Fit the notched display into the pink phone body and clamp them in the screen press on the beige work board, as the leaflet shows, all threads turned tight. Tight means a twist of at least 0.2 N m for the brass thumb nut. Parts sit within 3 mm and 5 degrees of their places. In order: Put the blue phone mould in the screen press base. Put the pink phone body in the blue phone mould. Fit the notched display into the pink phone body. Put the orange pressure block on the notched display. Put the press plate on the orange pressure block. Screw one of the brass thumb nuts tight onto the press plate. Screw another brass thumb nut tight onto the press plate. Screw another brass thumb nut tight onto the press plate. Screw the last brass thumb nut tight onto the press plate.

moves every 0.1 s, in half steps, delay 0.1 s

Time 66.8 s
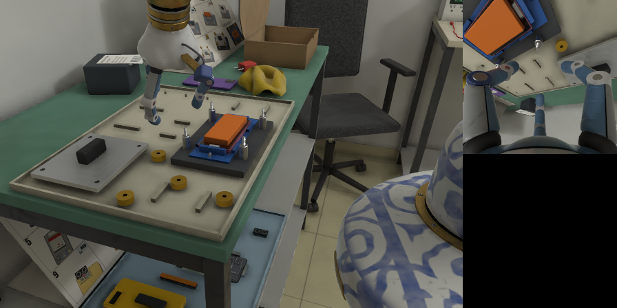C531 R472559398484594529401483500076t500454647i540523646m460523647e537453344

R432506481473578546500
R432506481471576547500
R432506481467576544500
R434506482465576543500
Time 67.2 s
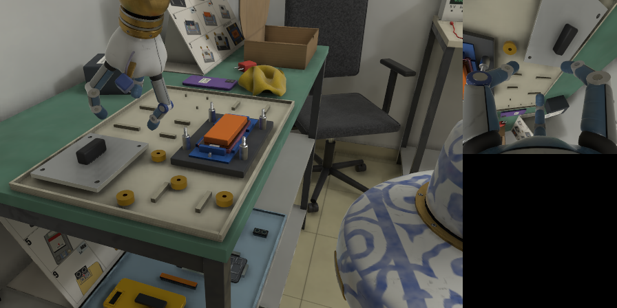C531 R456561394468592524429460558076t500454647i540523646m460523647e531456343

R434510482462572542500
R437514483461566540500
R455522488470550530500
R472524493482530517500
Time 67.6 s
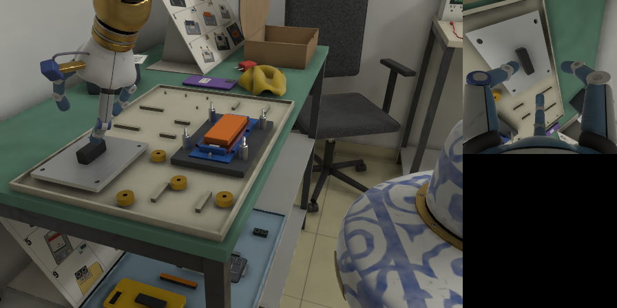C531 R442563390454587520481469593076t500454647i540523646m460523647e526460345

R488518497491512509500
hold
hold
R502498499500500500500
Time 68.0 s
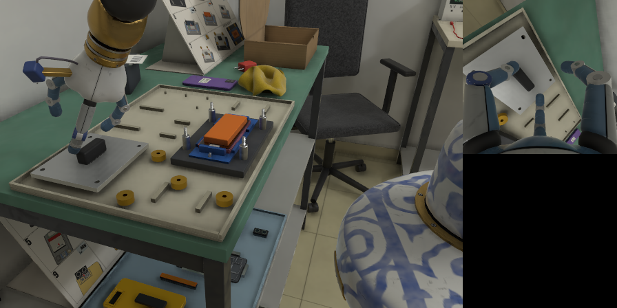C531 R439566389451585519491474596076t500454647i540523646m460523647e525461347

hold
R500500500
hold
hold
R500514496498498501500
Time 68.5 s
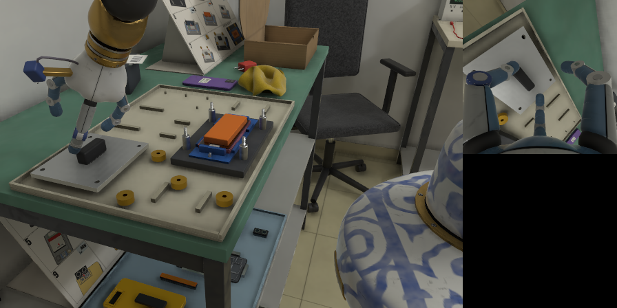C531 R439566389451585519491474596076t500454647i540523646m460523647e525461346

R500528491t500503500i498499500m502498500
R499534494i497498500m503498500
R498528496t500510498i488493498m512493498
R502518499t500503500i497498500m503499500
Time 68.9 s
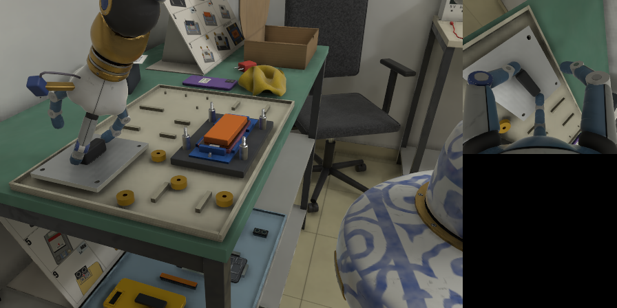C531 R439572388451585518491475596068t500458646i537521646m464521646e523463349

Rt500507499i492495499m509495499
R500500500t500498501i503502501m497501501
Ri499499501m498500501
Rt500499500i497498501m498500500
Ri496498500
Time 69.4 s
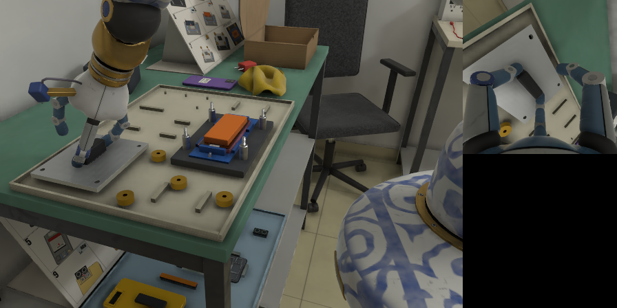C531 R439573388451585518491475596063t500459646i533519647m465521647e523463350

Ri496498500
Rt500508499i492495498m510494498
Rt500516496i482490493m521488493
Rt500523493i475486488m529483488
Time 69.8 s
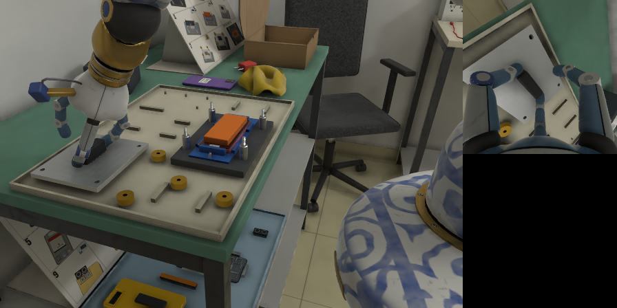C531 R439573388451585518491475596053t500462646i523513645m468520646e523464350

Ri481489490m526483489
R500498500500498500500t500523493i488493494m526477488
Ri497498500m521474489
Rt500519494i502501503m517474490
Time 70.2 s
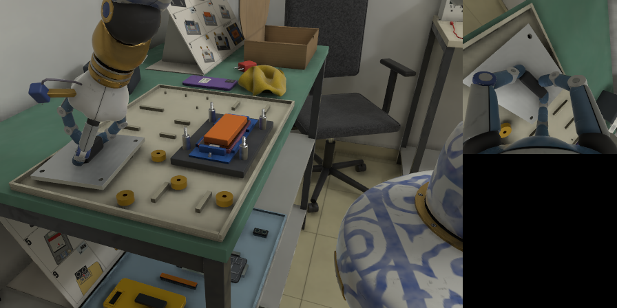C531 R439573388450585517490475596036t500465646i505503636m474525646e523464351

Rt500517496i504503504m514475492
Rt500514496i506504503m511476493
Rt500512497i507504504m508478495
R500496500t500511497i507504503m507481495
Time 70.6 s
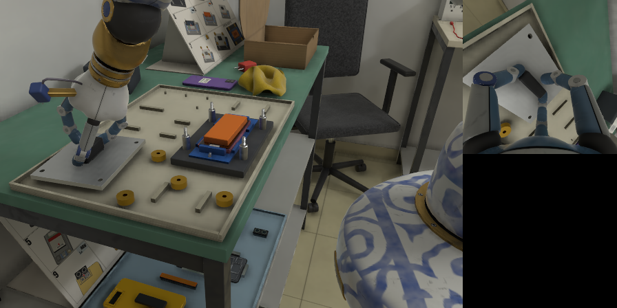C531 R439573388450585517490475596041t500463646i511506640m471522647e523464351

Ri506503502m508482495
Rt500514497i502501500m512482494
Rt500517495i496497498m517480492
Rt500520494i492495496m520478490
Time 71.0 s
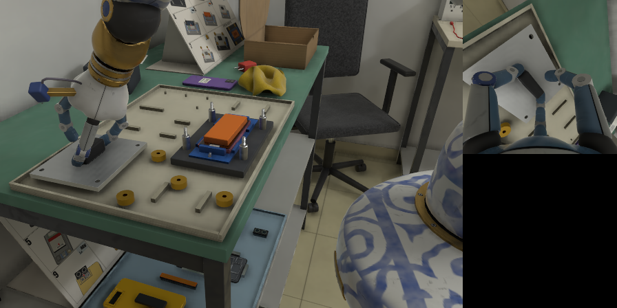C531 R439573388450585517490475596045t500462647i514508642m468520647e523464350

R503486501t500521493i492495496m521477489
R503466501t500520494i496498498m520478490
R517446503t500519495i501500501m518478491
R544432510500502500500t500517495i503502502m516479492
